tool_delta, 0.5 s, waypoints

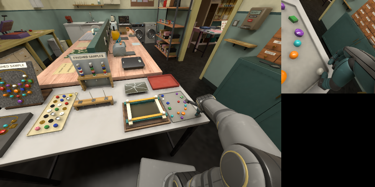R 369 501 357, 0 100 0, 80 0 60, 13, tips 14 21 90, 14 58 91, 6 37 62. Base. Head 8 42. Camera 528, 0 68 74, 100 0 0

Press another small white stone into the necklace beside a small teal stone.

R502498517500500500498t500502500i500498500m500500499 B500500500
